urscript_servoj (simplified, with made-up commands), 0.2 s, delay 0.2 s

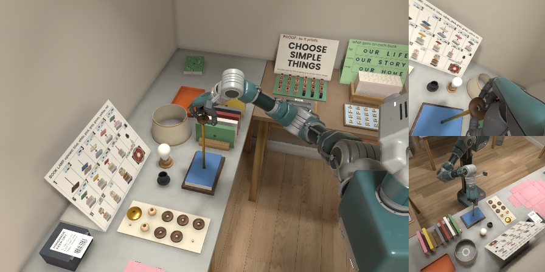R joints 11 63 21 112 45 -100 36, 456 -485 295, 0 0 -100, 82 -57 0, 24, tips 16 20 106, 16 74 107, 6 44 65, -10 42 57, -22 42 52. Torso joints 721. Base. Camera 422 383 1054, 3 -72 -69, -100 -2 -1
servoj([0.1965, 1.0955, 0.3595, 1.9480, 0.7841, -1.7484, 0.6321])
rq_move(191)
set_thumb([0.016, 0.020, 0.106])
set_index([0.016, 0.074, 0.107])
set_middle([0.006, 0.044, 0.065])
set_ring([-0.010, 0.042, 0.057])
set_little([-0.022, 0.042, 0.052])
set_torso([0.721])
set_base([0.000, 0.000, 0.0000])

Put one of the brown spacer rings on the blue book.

servoj([0.1784, 1.0832, 0.3666, 1.9518, 0.7730, -1.7387, 0.6299])
rq_move(231)
set_thumb([0.016, 0.022, 0.106])
set_index([0.017, 0.071, 0.107])
set_ring([-0.011, 0.043, 0.057])
set_little([-0.021, 0.041, 0.053])
set_base([0.000, 0.000, -0.0003])
